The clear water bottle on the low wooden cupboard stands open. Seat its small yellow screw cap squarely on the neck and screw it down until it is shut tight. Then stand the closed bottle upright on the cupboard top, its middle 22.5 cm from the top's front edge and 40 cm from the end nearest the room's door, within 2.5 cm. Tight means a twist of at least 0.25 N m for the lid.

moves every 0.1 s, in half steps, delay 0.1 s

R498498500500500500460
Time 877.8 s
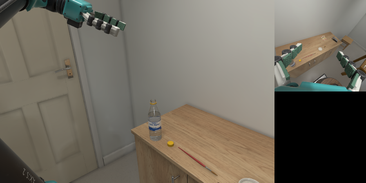C522 R487513405587549493491501400116

R502506502502500502460
R505518509505500507460
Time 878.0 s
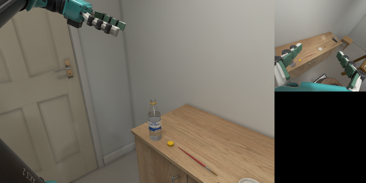C522 R487513405587549493491502400116

R510536515512502515500
R517556524517502524500
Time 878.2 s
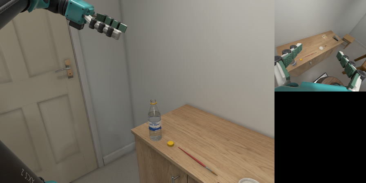C522 R488516406585552494491504401113

R523574531523502533460
R528590537528502539460
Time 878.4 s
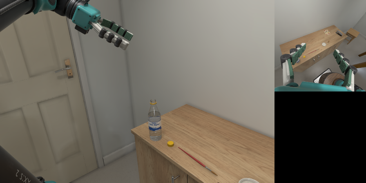C522 R491526410577564498488512401083

R530598541530504541472
R531600544529506543500
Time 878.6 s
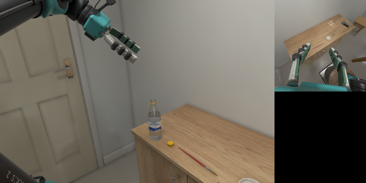C522 R495537415566575504483520404055

R531600544529506543500
R532600542528506541500
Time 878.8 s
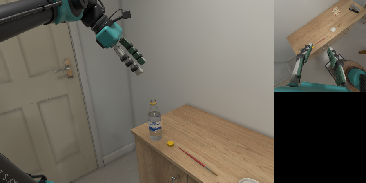C522 R499548419553584511476527407055

R531600544526508539500
R531600544522510537500
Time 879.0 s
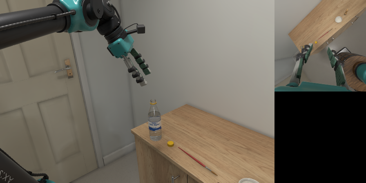C522 R501557423543589516471531409055

R531600544519512532500
R534600542517512528500
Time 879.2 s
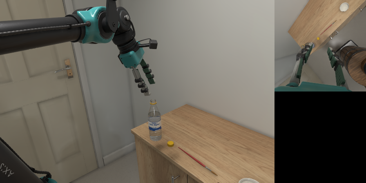C522 R505568428532592521463533413055

R534598542512514521500
R534598540508514517500
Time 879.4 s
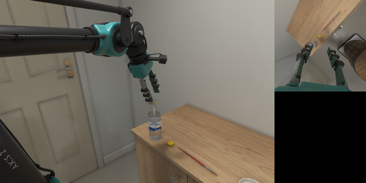C522 R510583434523594526453534418055

R534600540505516513500
R534598540499516510500
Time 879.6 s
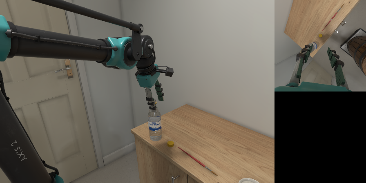C522 R514594439519594526447533422055

R532598540493516511500
R532600538489514513500
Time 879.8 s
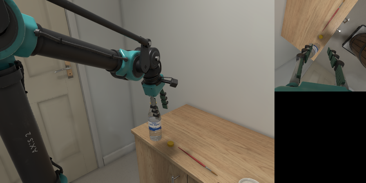C522 R517603442518595524443530424055

R530600537484514514500
R528598537482514516500
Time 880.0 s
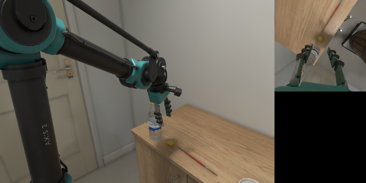C522 R521617447513598517436521426055

R525590533480512518500
R521576526480510516500
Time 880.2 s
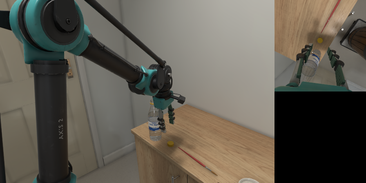C522 R524628451507599509431511428055

R516556520485508512500
R511536513489504509500
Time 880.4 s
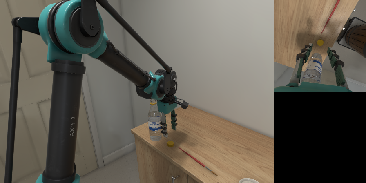C522 R525634453503600504429505430055

R505518507493502505500
R502504502
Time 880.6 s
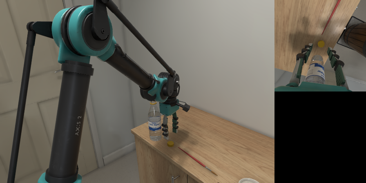C522 R526638455500600500428500431055

hold
hold
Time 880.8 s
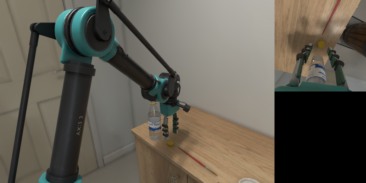C522 R527638455500600500428500431055

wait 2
R498496498
R498494498
hold
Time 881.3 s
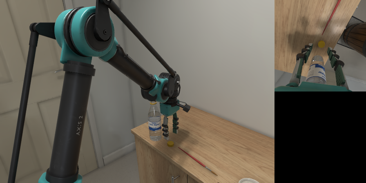C522 R527638455500600500428500431055

hold
R498500498
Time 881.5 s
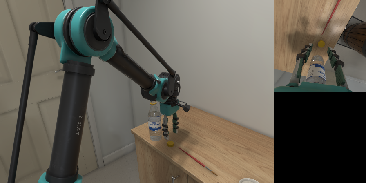C522 R526638455500600500428500431055

R496508498
R494520495
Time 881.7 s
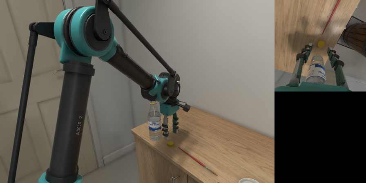C522 R526638455500600500428500431055

R495536493
R494544495
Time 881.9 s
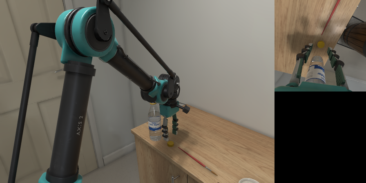C522 R526641454500600500428500431055

R496536498
R498522498
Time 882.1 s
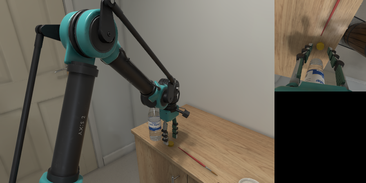C522 R525647454500600500428500431055

R500510498
hold
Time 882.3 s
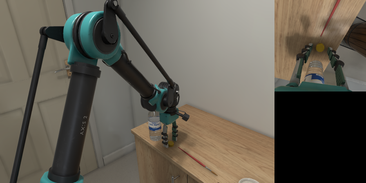C522 R525649454500600500428500431055

hold
hold
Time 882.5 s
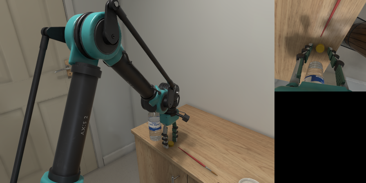C522 R525649454500600500428500431055

R498496498500500498460
R498496498500500498460
R498498500500500500460
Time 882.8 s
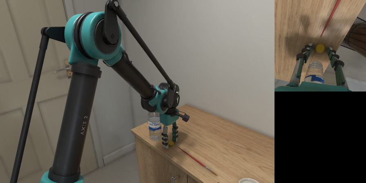C522 R525649454500600500428500431055

hold
hold
